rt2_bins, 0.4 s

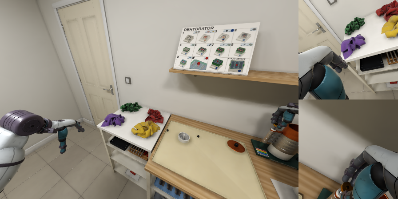R 812 -656 251, 4 -1 -100, 96 -26 4, 19, tips 21 37 153, 34 76 155, 9 76 154. L 418 551 211, 0 0 -100, -98 -18 0, 119, tips 21 14 152, 30 -130 154, 6 -130 154. Base. Camera 135 22 684, 86 22 -47, 25 -97 0

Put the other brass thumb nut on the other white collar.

0 129 128 126 128 129 128 245 128 128 128 128 128 128 128 128 128 128 128 128 128 128 128 0 128 128 128 128 128 128 128 128 128 128 128 128
